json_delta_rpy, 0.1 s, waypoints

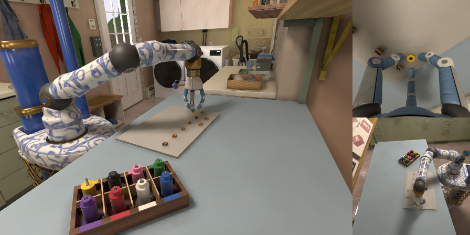R 409 449 37, 0 0 -100, -41 91 0, 36, tips 0 -26 146, 22 13 146, -23 14 147. Base. Camera 876 -316 365, -55 74 -39, 81 58 -5

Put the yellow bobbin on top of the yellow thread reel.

{"arm": {"position": {"x": -1.5, "y": -1.7, "z": -10.1}, "rotation": {"roll": -0.1, "pitch": 0.0, "yaw": -0.6}, "grip": 0.19, "thumb": {"thumb_x": 0.0, "thumb_y": 4.9, "thumb_z": 0.0}, "index": {"index_x": -3.0, "index_y": -2.0, "index_z": 1.0}, "middle": {"middle_x": 5.0, "middle_y": -3.0, "middle_z": 0.0}}, "base": {"forward": -0.4, "left": -0.1, "turn_left": 0.0}}
